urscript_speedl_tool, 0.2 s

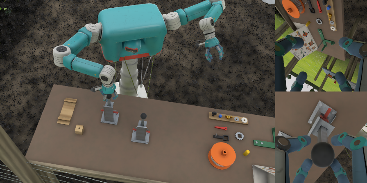R -96 1365 888, 0 100 0, 38 0 93, 46, tips 0 -30 123, 29 0 123, 0 30 123, -30 0 123. L 547 1265 1127, 35 70 -62, -34 71 62, 74, tips 0 44 123, 43 0 123, 0 -43 123, -43 0 123. Base. Camera 2458, 4 83 56, 100 -5 0

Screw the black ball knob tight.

speedl(in_tool([0.003, -0.001, 0.000, 0.03, -0.01, -2.23]), a=5) # right
rq_move(172) # right
set_thumb([0.000, 0.017, 0.000]) # right
set_index([-0.022, 0.000, 0.000]) # right
set_middle([0.000, -0.024, 0.004]) # right
set_ring([0.029, 0.000, 0.000]) # right
speedl(in_tool([0.000, 0.000, 0.000, 0.00, 0.00, 0.00]), a=5) # left
rq_move(105) # left
set_thumb([0.000, 0.000, 0.000]) # left
set_index([0.000, 0.000, 0.000]) # left
set_middle([0.000, 0.000, 0.000]) # left
set_ring([0.000, 0.000, 0.000]) # left
set_base([0.000, 0.000, 0.00])
